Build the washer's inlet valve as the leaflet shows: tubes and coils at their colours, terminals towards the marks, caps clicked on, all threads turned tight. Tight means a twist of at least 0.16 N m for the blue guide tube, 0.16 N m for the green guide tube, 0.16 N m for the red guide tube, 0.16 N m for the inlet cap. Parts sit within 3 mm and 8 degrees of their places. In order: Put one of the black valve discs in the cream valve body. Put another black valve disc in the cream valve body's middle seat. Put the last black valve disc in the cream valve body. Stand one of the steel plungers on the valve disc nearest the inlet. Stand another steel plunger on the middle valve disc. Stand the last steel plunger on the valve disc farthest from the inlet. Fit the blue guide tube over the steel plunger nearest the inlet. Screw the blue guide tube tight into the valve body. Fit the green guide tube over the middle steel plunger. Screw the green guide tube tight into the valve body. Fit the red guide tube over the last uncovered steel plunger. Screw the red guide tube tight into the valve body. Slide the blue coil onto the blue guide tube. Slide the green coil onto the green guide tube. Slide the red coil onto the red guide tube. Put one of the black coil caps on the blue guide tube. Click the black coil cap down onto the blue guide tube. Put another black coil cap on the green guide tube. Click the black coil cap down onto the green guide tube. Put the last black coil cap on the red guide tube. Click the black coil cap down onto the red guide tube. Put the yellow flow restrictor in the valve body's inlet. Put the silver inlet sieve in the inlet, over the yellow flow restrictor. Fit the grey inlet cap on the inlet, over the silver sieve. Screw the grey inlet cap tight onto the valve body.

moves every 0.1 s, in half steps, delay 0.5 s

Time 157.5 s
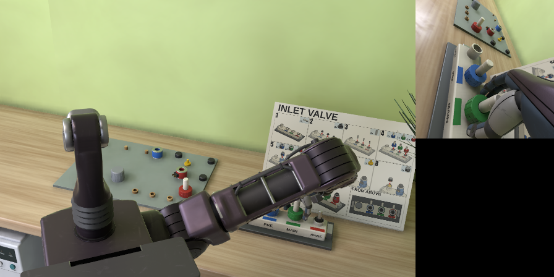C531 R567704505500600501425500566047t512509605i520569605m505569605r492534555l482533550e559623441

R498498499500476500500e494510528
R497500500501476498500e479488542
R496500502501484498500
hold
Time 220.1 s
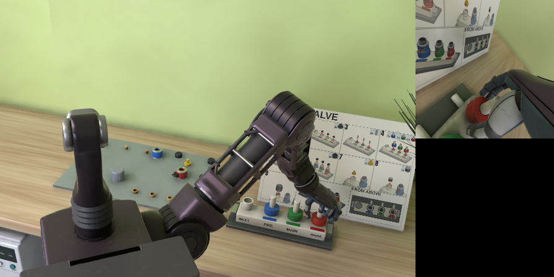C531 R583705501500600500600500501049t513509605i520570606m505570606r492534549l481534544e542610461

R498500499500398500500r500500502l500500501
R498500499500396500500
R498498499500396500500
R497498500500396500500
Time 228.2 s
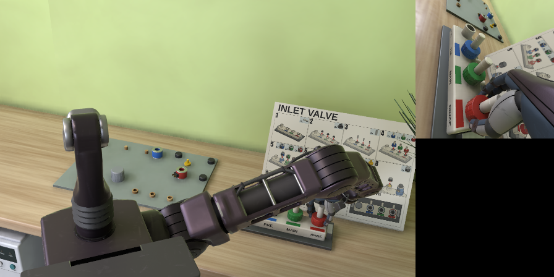C531 R582705500500600500446500584032t512517604i521562605m505562605r492534553l482533548e561627441

R497498500500548497500
R498498499500548497500
R498498499500550500500t506529490r500501499l500501499
R500498500500548500500
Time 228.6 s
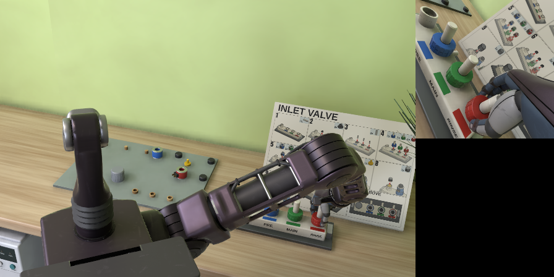C531 R582705500499600500488500599032t512517604i521561605m505562605r492534550l482533546e558619437

R500498500500546500500t509529490r500501499l500501499
R498498499500530500500
Rt512529490r500501499l500501499
hold
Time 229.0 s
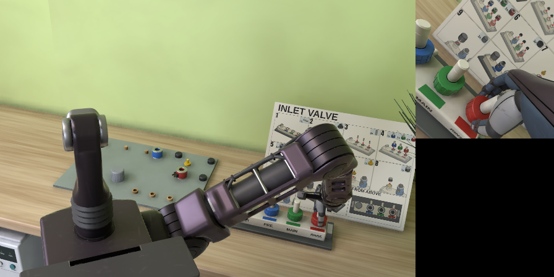C531 R582705500500600500523500597032t509517604i520561605m506562605r491534549l482533544e555614437

hold
Rt507515497i499492499m499492498
Rt499500500i500499500m500499500r500499500
R498498499500504500500t499498500i500502500m500502500l500499500
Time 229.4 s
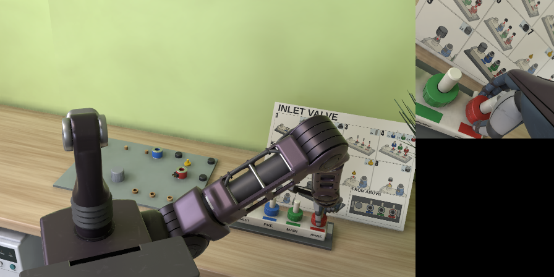C531 R582705500500600500547500588031t507517604i520561605m506562605r492535548l482534543e553611439

R498500499500500500500t499496500i499504500m500504500
R497500500500476500500t501491500i499509500m500509500r500500502l500500501
R497498500500448500500t504492500i499508500r500500505l501498502
R498500499500426500500t504496500i500504500m499503500r500499504l501499504
R498500499500414500500t504500500e528542486
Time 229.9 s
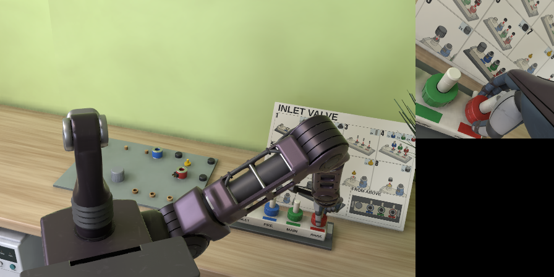C531 R582705500500600500547500588034t508516604i521562606m506563606r492535547l482535543e553611439

R498500499500418500500i500499500r500500502l500500502
R497500498498432499500r500500502l500500501
R496500499500460500500l500500501
Rr500500502l500500501
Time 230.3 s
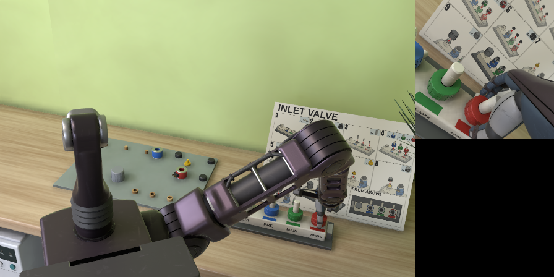C531 R583705500500600500525500597050t509508604i520570606m506571606r492534550l482533544e554613438

Rl500500501
R497498500r500500502l500500501
Rt500505501i500495500m500495500l501500502
R499498502
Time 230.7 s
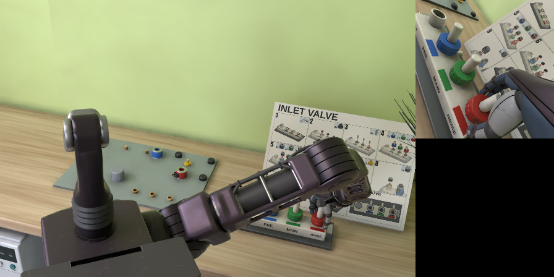C531 R583705500500600500471500596048t512509604i520570606m505569606r492534553l482533547e559620436

R499498502t500505500i500495500m500494500
Rt500504500i500495500m500494500
R497500500500502500500t500504500i500494500m500494500
Rt500504500i500497500m500499500
R498498499498504499500t501506499i499497499m500497499
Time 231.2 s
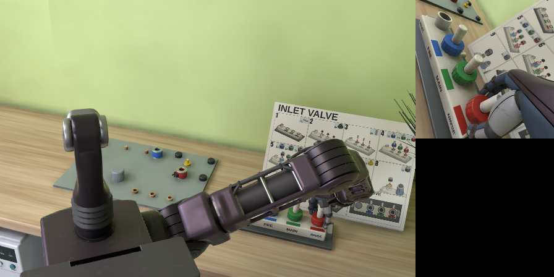C531 R582705500500600500469500595046t512510604i520569606m505569606r492534555l482533549e560622437

R498498499498520499500t502518496i499492498m500492497r500500498l500500498
R497500500500538500500t503527491i498486496m500485494
R497498500500546500500t503529490i498484496m500485494r500500497
R497498500500548500500t505530490i498483496m499484494l500500498
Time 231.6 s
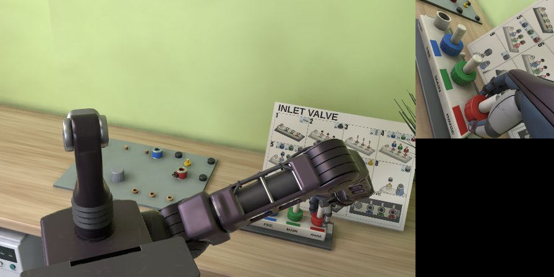C531 R583705500499600500470500595036t512514605i520563606m505562606r492534555l483533550e560622437

R499498502501548498500t508529490i498484496r500500498
R500498500501550498500t511529490r500500498l501500498
R500498500500550500500t514530490r500500498l501501498
R500498500500548500500
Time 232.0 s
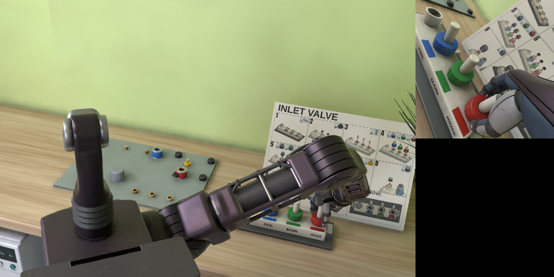C531 R583705500500600500483500599032t511517604i520562605m505561605r492534554l482533548e558619436

R498498499500530500500t517529490r500500498l500500498
hold
R496498499498504499500t519529490i495485496m500487496r500501498l500500498
hold
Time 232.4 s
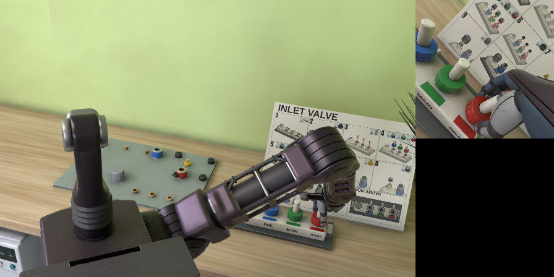C531 R582705500500600500517500599030t505518604i521560605m505561605r492533552l482533546e556615437

R493498500500502500500t519529489i496483495l500501499
hold
Rt518529489r499501499
Rt513522494i498487497m500491497
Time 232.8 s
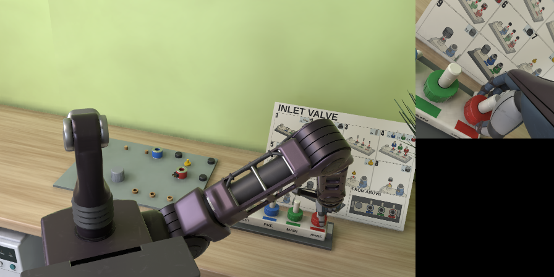C531 R583705500500600500538500593028t504519603i522560605m504559604r492533550l483533544e554612438

Rt505508499i499495499m500497499r500500499
R490498503t500499500i500501500m500501500r501499501
R490498503t500497500i500503500m500503500
R492498501500498500500t501495500i500505500m500505500
